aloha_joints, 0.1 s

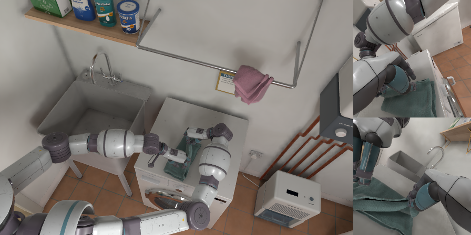R joints 38 57 -7 65 105 -88 -82, 631 -606 951, 9 23 -97, 39 89 25, 0, tips 21 44 154, 32 59 154, 6 61 154. L joints 81 -17 -90 70 70 -42 -6, 474 -556 956, 2 -18 -98, 3 98 -18, 10, tips 21 -43 154, 30 -73 155, 6 -74 154. Torso joints 537. Camera -98 -508 2265, 56 -1 -83, 3 -100 4
[1.413, -0.299, -1.570, 1.224, 1.217, -0.725, -0.101, 0.09, 0.021, -0.043, 0.154, 0.030, -0.073, 0.155, 0.006, -0.074, 0.154, 0.667, 0.996, -0.125, 1.137, 1.837, -1.533, -1.435, 0.00, 0.021, 0.044, 0.154, 0.032, 0.059, 0.154, 0.006, 0.061, 0.154, 0.537]

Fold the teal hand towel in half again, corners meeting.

[1.414, -0.298, -1.569, 1.226, 1.215, -0.725, -0.099, 0.09, 0.021, -0.043, 0.153, 0.030, -0.074, 0.154, 0.006, -0.074, 0.154, 0.677, 1.007, -0.145, 1.191, 1.818, -1.516, -1.380, 0.00, 0.025, 0.073, 0.143, 0.029, 0.044, 0.147, 0.006, 0.055, 0.151, 0.537]
